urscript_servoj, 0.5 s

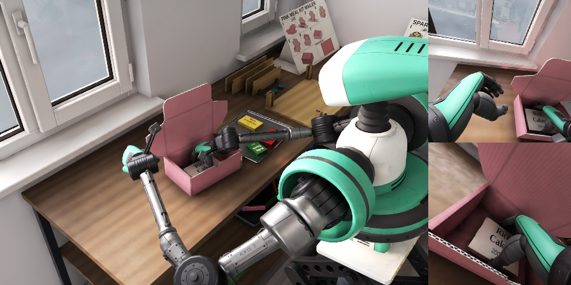R joints 56 15 -63 83 11 -76 66, 595 -4 18, 7 1 -100, 99 -12 7, 94, tips 15 -8 124, 21 100 126, 4 100 126, -13 100 122, -27 96 106. L joints 42 61 -29 103 76 -46 53, 595 224 210, 15 -73 -67, -98 -21 0, 26, tips 15 -27 124, 21 -67 125, 4 -67 125, -13 -68 122, -28 -70 109. Torso joints 222. Base. Camera -191 828 998, 53 -60 -60, -75 -66 -1
servoj([0.9802, 0.2546, -1.1074, 1.4484, 0.1910, -1.3352, 1.1556]) # right
rq_move(7) # right
set_thumb([0.015, -0.008, 0.124]) # right
set_index([0.021, 0.100, 0.126]) # right
set_middle([0.004, 0.100, 0.126]) # right
set_ring([-0.013, 0.100, 0.122]) # right
set_little([-0.027, 0.096, 0.106]) # right
servoj([0.7400, 1.0670, -0.4993, 1.8050, 1.3282, -0.8039, 0.9191]) # left
rq_move(187) # left
set_thumb([0.015, -0.027, 0.124]) # left
set_index([0.021, -0.067, 0.125]) # left
set_middle([0.004, -0.067, 0.125]) # left
set_ring([-0.013, -0.068, 0.122]) # left
set_little([-0.028, -0.070, 0.109]) # left
set_torso([0.222])
set_base([0.000, 0.000, 0.0000])

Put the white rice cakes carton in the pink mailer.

servoj([1.0403, 0.2914, -1.0558, 1.5984, 0.2580, -1.4923, 1.1168]) # right
rq_move(31) # right
set_thumb([0.015, 0.000, 0.125]) # right
set_index([0.020, 0.101, 0.126]) # right
set_middle([0.004, 0.092, 0.126]) # right
set_ring([-0.013, 0.092, 0.122]) # right
set_little([-0.027, 0.092, 0.108]) # right
rq_move(188) # left
set_thumb([0.015, -0.026, 0.124]) # left
set_little([-0.028, -0.071, 0.109]) # left
set_base([0.000, 0.000, -0.0001])
